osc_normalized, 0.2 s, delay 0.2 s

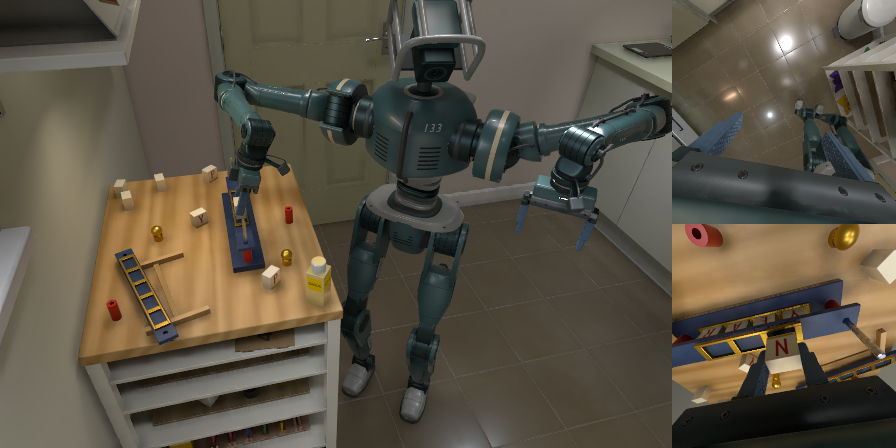R 402 -339 1106, 20 -23 -95, 75 66 0, 39. L 308 382 1209, 0 0 -100, 0 -100 0, 110. Base. Camera 1230 329 1845, -72 -34 -61, -44 90 2

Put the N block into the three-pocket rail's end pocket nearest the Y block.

[0.003, 0.000, -0.037, 0.000, 0.000, 0.000, 1.00, 0.000, 0.000, 0.000, 0.000, 0.000, 0.000, -1.00, 0.000, 0.000, 0.000]
